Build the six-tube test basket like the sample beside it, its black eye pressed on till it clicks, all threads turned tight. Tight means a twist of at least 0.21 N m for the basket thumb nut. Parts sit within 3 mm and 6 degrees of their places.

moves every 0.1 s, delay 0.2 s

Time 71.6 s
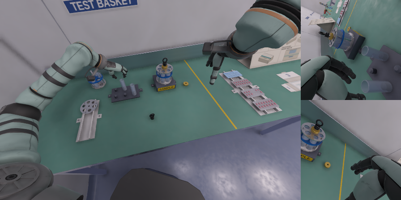C553 R550553322500600500525500597081t513490603i518589604m503590605e603497253 L453582358491594533403499475033t513484605i518438605m503438605e388562288

hold
L500501499t500501500i500499500m500498500
L500506499
L500509499m500499500e504511499
L501510499
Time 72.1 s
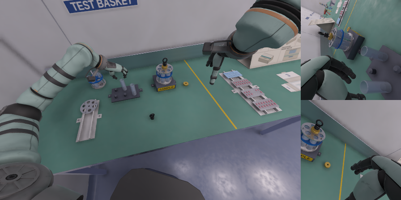C553 R550553322500600500525500597081t513490603i518589604m503590605e603497253 L453583358491594533403500475034t513484605i518438605m503437605e388562288

L501509499
L501508499
L501505499
hold
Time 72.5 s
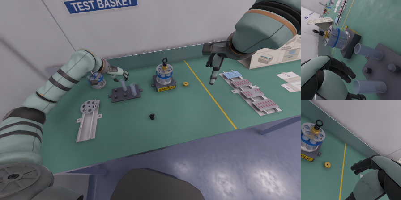C553 R550553322500600500525500597081t513490603i518589604m503590605e603497253 L453588358491594533403500475035t513484605i518437605m503437605e389566288

hold
L500498498
hold
Lt500494500i500505500m500505500
hold
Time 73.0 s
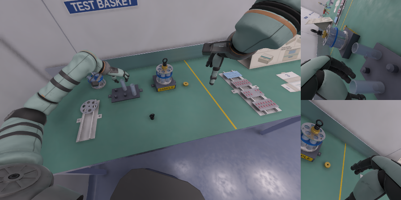C553 R550553322500600500525500597081t513490603i518589604m503590605e603497253 L453590358491594533403500475035t513484605i518437605m503437605e389567287

Lt500494500i500505500m500506500
Lt500495500i500505500m500506500
Lt500495500i500505500m500506500
Lt500500499i500506500m500506500
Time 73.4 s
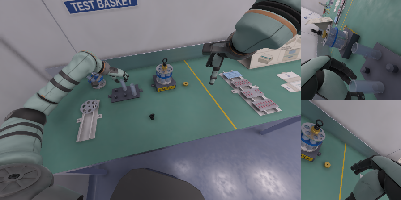C553 R550553322500600500525500597081t513490603i518589604m503590605e603497253 L453590358491594533403500475025t513479605i518442605m503442606e389567287

Lt500496499i500502499m500501499
Lt501491497i500503498m500501498
Lt501486496i500505498m500501498
Lt501488497m500503499
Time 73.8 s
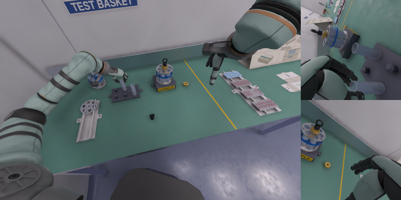C553 R550553322500600500525500597081t513490603i518589604m503590605e603497253 L453590358491594533403500475020t513479605i518446606m503446606e389567287

hold
Lt500492498
hold
hold
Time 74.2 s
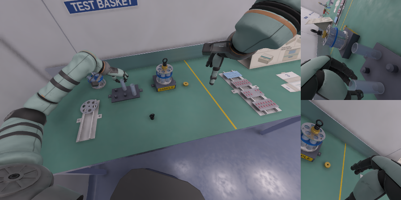C553 R550553322500600500525500597081t513490603i518589604m503590605e603497253 L453590358491594533403500475019t513476604i518445605m503444605e389567287

L500494499
L500486499
L500479499
L498474499500501500500
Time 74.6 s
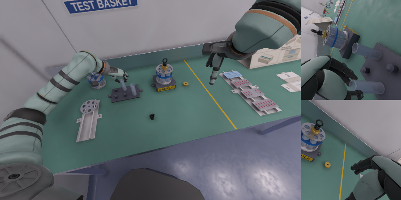C553 R550553322500600500525500597081t513490603i518589604m503590605e603497253 L453589358491594533403500475019t513476604i518445605m503445605e389567287

L487472503500505500500
L470474507500510500500
L458475511500514500500
L454476512500515500500t501491498i499506498
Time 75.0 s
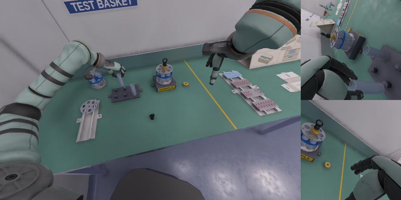C553 R550553322500600500525500597081t513490603i518589604m503590605e602497253 L451579359492594533402500479019t513476604i518445605m503445605e387561289

L454477512500516500500t501490498i499507498m501504498
L453478512500516501500
L455482512500515501500
L457488512500514501500
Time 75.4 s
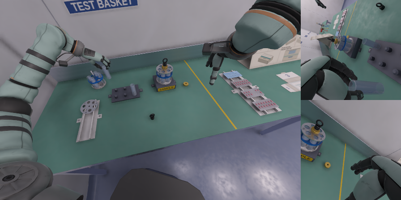C553 R550553322500600500525500597081t513490603i518589604m503590605e603497253 L432569365501594534400500501019t513476604i518445605m503445605e386554289

L466496509501511501500
L481505504500506501500
L493507500500503501500
L499502499
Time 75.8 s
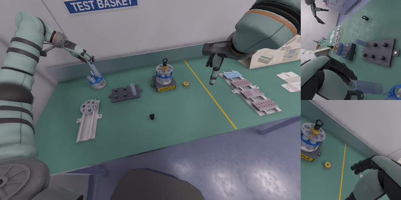C553 R550553322500600500525500597081t513490603i518589604m503590605e603497253 L414564370509594534403501522019t513477604i518445605m504445605e392547295

hold
L501499498500499501500
hold
hold
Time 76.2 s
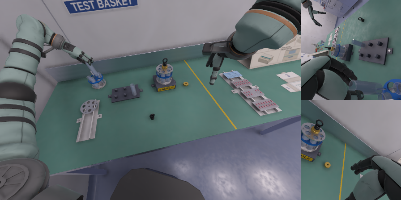C553 R550553322500600500525500597081t513490603i518589604m503590605e603497253 L411567371509594533403501525019t513477604i518445605m504445605e393547296

L501498499498500501500
L501498500496500502500
L502499500496500502500
L502499499496500502500
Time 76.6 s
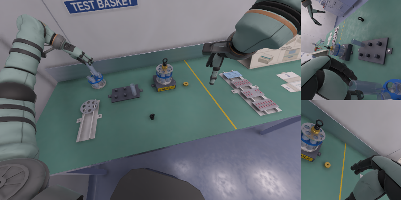C553 R550553322500600500525500597081t513490603i518589604m503590605e603497253 L411567371508594532403500525019t513477604i518445605m504445605e393546297

hold
hold
Lt502489497m500503499
hold
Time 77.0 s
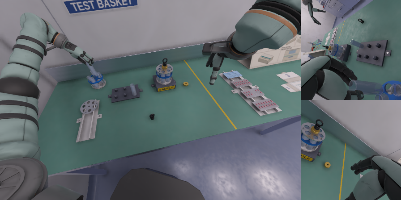C553 R550553322500600500525500597081t513490603i518589604m503590605e603497253 L412567371506596527403499525019t513477604i518445605m504445605e396545299

hold
L501503498
L501508498500500499500t501491498i499505499
L501512498t501493498i499504499m500502500
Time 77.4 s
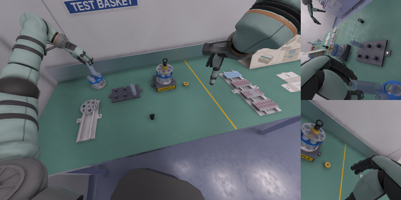C553 R550553322500600500525500597081t513490603i518589604m503590605e603497253 L411567371506596527403499525019t513476604i518445605m503445605e396545299

L501516498
L501517498
L501518498
L501520498
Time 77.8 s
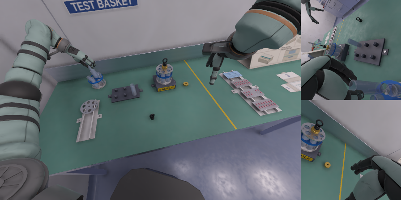C553 R550553322500600500525500597081t513490603i518589604m503590605e603497253 L412573371507596527403500525019t513476604i517445605m503445605e395548298

L501521498
L501521499
L501519499
L501514498
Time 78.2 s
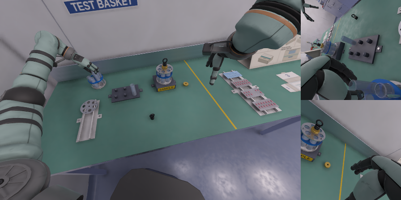C553 R550553322500600500525500597081t513490603i518589604m503590605e603497253 L412583371507596527403500525019t513476604i517445605m503445606e395553297

L501509498
L501503498
hold
L500498498
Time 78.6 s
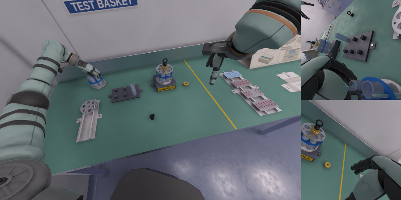C553 R550553322500600500525500597081t513490603i518589604m503590605e603497253 L412590371507596527403500525019t514476604i517445605m503445606e395557297

Lt500493499i500505499
hold
L501498498
Lt500497499i500502499m500502499
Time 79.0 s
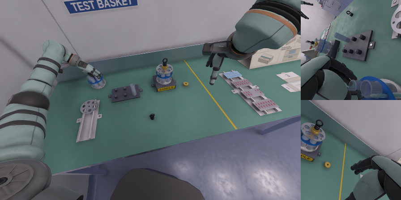C553 R550553322500600500525500597081t513490603i518589604m503590605e603497253 L412591371507596527403500525019t513477604i517445605m503445606e395557297

Lt500500499i499500500m500501500
Lt500501500i500499500m500499500
Lt500501500i500498500m500498500
Lt501502500i500497500m500497500
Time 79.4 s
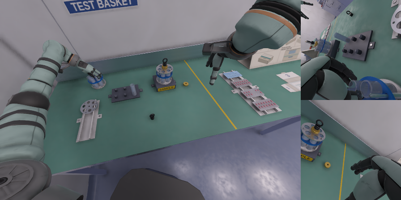C553 R550553322500600500525500597081t513490603i518589604m503590605e603497253 L412591371506596527403500525020t513478604i517445605m503445605e395557297

Lt501503500i500497500m500497500
Lm500497500
hold
Lt500501500i500499500
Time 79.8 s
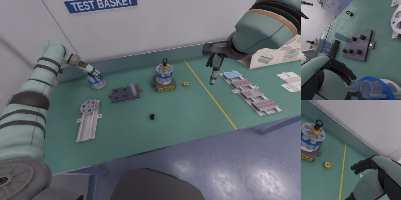C553 R550553322500600500525500597081t513490603i518589604m503590605e603497253 L412591371507596527403500525026t513480604i517441605m503442606e395557297

hold
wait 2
L501495498
L501489498
L501481498
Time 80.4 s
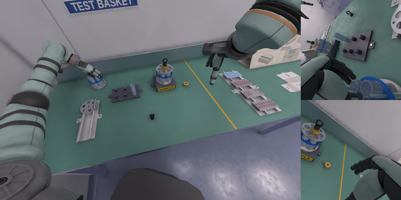C553 R550553322500600500525500597081t513490603i518589604m503590605e603497253 L412591371507596527403500525029t513481604i517440605m503440606e395557297

L501473498
L505469497499498500500t499500500
L511470495497494501500
L519478492495490501500
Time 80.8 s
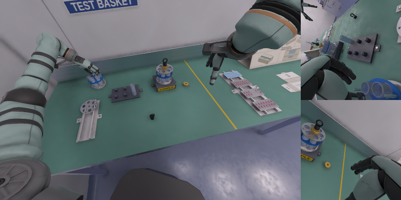C553 R550553322500600500525500597081t513490603i518589604m503590605e603497253 L412582371506596527403500524029t513481604i517440605m503440606e395554297

L524489490493487500500i501500500
L527498489492485500500
L528501489492484500500
L528501489492485499500
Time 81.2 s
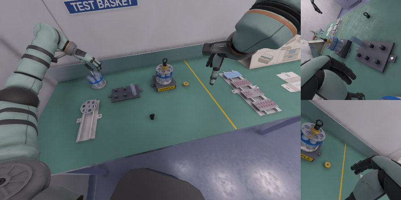C553 R550553322500600500525500597081t513490603i518589604m503590605e603497253 L420575368501598519400499508029t513481604i518440605m503440606e392551295

L528501489491485499500
L528501489491484498500
L527502489492484497500
L527502490493485497500
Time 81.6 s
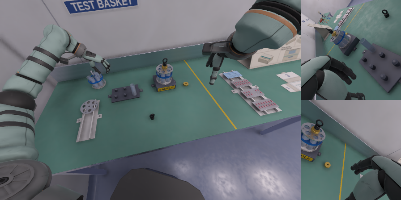C553 R550553322500600500525500597081t513490603i518589604m503590605e603497253 L432576363498600505401499484029t513481604i518440605m503440606e390552293

L527502490492485497500
L527501489492485496500
L526501489493485496500
L526501489493485495500
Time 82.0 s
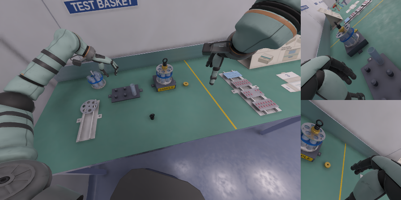C553 R550553322500600500525500597081t513490603i518589604m503590605e603497253 L444578358502600493408499461029t513481604i518440605m503440606e389553292

L527502489493484495500
L526502489493484495500
L526501489494485494500
L525501489494486494500
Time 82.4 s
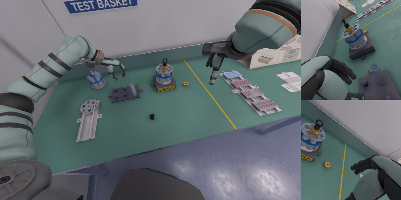C553 R550553322500600500525500597081t513490603i518589604m503590605e603497253 L456579354511598484420499440029t513481604i518440605m503440606e388553291

L524502489495486494500
L519503491496489495500
L512504494498493497500
L506504496499496498500e502508501
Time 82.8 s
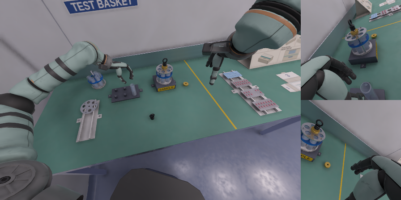C553 R550553322500600500525500597081t513490603i518589604m503590605e602497253 L467581349524595480435500424029t513481604i518440605m503440606e388553291

Le502507501
hold
hold
hold
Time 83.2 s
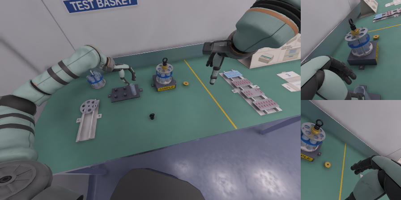C553 R550553321500600500525500597081t513490603i518589604m503590605e603497252 L469582348527594479439500421029t513481604i518440605m503440606e388555291

hold
hold
L500498500
hold
L500499499
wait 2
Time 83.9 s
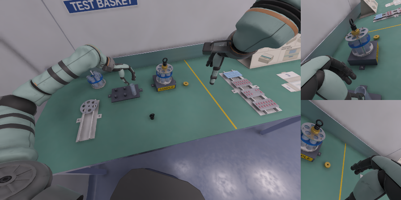C553 R550553322500600500525500597081t513490603i518589604m503590605e603496253 L469582348527594479439500421029t513481604i518440605m503440606e388555291

L501503498t500503500i500498500m500498500
L501508498i500497500m500497500
L501509498
L501509498
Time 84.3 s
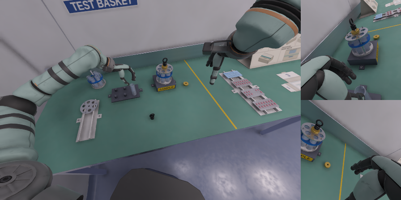C553 R550553322500600500525500597081t513490603i518589604m503590605e603496253 L469583348527594479439500421030t513482604i518440605m503439606e388556291

L501508499
L500507499
hold
hold
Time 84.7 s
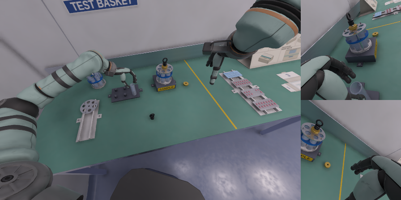C553 R550553322500600500525500597081t513490603i518589604m503590605e603496253 L469588348527594479439500421035t512484604i518437605m503437606e388558290

hold
Lt500494500i500505500m500506500
hold
Li500505500m500506500
Lt500495500i500506500m500506500
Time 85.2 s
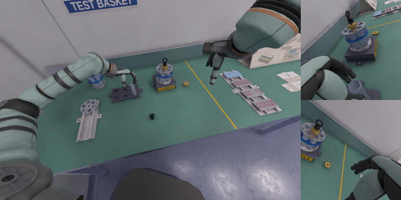C553 R550553322500600500525500597081t513490603i518589604m503590605e603496253 L469589348527594479439500421033t512483604i518438605m503438606e388559290

Lt500496500i500505500m500506500
Lt500498500i500506500m500506500
Lt500497499i499502499m500501499
Lt501492498i499504498m501501498
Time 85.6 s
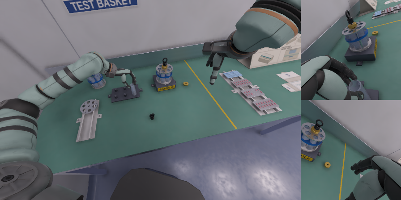C553 R550553322500600500525500597081t513490603i518589604m503590605e603496253 L469589348527594479439500421020t513478605i518444606m503445606e388559290

Lt501487497i499505498m501502498
hold
Li500507498m500504499
Lm500505499
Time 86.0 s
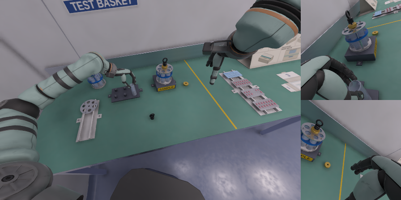C553 R550553322500600500525500597081t513490603i518589604m503590605e603496253 L469589348527594479439500421019t513477604i518445605m504446605e388559290

hold
hold
L501495499
L501488499
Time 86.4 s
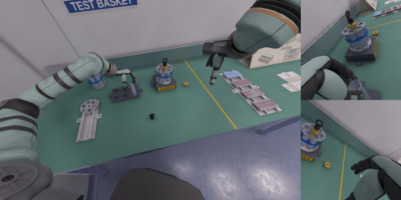C553 R550553322500600500525500597081t513490603i518589604m503590605e603496253 L469589348527594479439500421018t513477605i518445605m503446606e388559290

L500480499
L498474499500499500500
L490474502500494500500
L478480508500488500500
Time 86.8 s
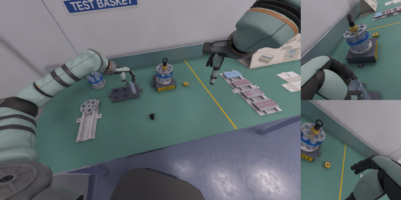C553 R550553321500600500525500597081t513490603i518589604m503590605e603496253 L469584348527594479439500421018t513477605i518445605m503446606e388556291

L470485511500484500500
L467487512500482500500
L467487513500482500500
L468487513500482500500
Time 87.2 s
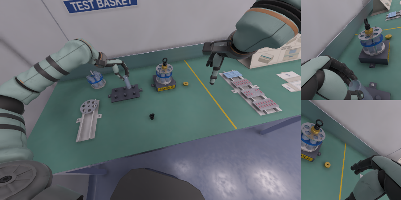C553 R550553322500600500525500597081t513490603i518589604m503590605e602497253 L461576352530594484452500412018t513477605i518445605m503446606e384549288

L468487512500482501500
L468487512500482501500
L468487512501482500500
L468487512501482500500
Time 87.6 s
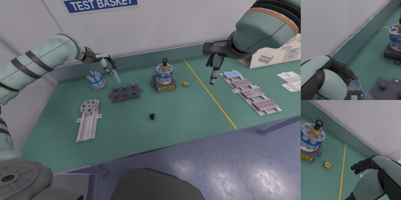C553 R550553322500600500525500597081t513490603i518589604m503590605e603497253 L446571358533594492478500402018t513477605i518445605m503446606e380541282

L468487512500482500500
L468488512500482501500
L468487512500482501500
L469487512500482501500
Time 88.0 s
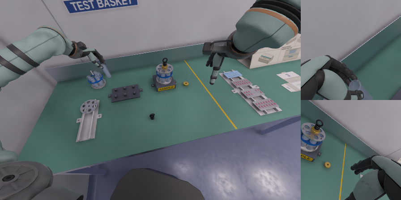C553 R550553322500600500525500597081t513490603i518589604m503590605e603497253 L432566365535594502505500400018t513477605i518445605m503446606e378535278

L468488511500483501500
L468488511501482500500
L469491512501482500500
L469494512500482501500
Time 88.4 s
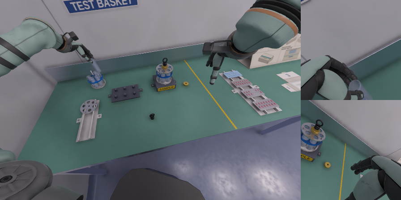C553 R550553322500600500525500597081t513490603i518589604m503590605e603497253 L417561371532594510532499405018t513477605i518445605m503446606e378533277

L471500511500483501500
L475508510501486501500
L483514507501490501500
L492515502500495500500
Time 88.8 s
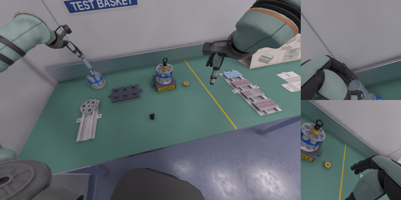C553 R550553322500600500525500597081t513490603i518589604m503590605e603497253 L403559377529594519556500417018t513477605i518445605m503446606e379533279

L498511499500498500500
hold
hold
L501498499
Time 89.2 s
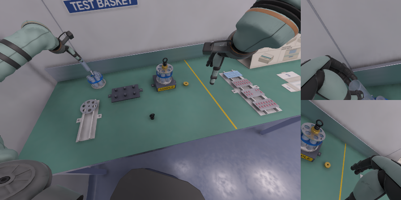C553 R550553322500600500525500597081t513490603i518589604m503590605e603497252 L398566379527594522564500423018t513477605i518445605m503446606e379535280

hold
L501498498499500501500
L502498498498500503500
L503497498497500504500
L503497498497500504500
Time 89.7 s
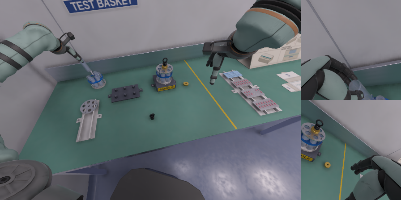C553 R550553322500600500525500597081t513490603i518589604m503590605e603497253 L398566379526594521564500423018t513477605i518445605m503446606e379536280

L502498498498500503500
hold
hold
hold
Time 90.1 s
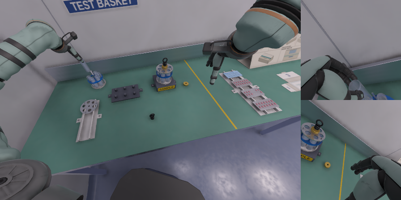C553 R550553322500600500525500597081t513490603i518589604m503590605e603497253 L399566379521596518564500423018t513477605i518445605m503446606e380536282

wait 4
L501502498
L501508498
L501513498
L501515499500500499500
